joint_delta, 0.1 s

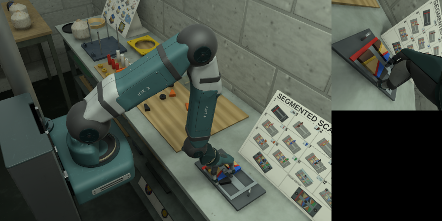R joints 19 51 133 -43 -23, 458 -136 38, 0 -25 -97, 100 -1 0, 33, tips 15 13 124, 15 80 126, 6 43 73. Torso joints 789. Base. Camera -55 -600 939, 38 65 -65, 86 -52 -2

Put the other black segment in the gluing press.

R492447529523500501t500500500i500500500m500500500 B500500500
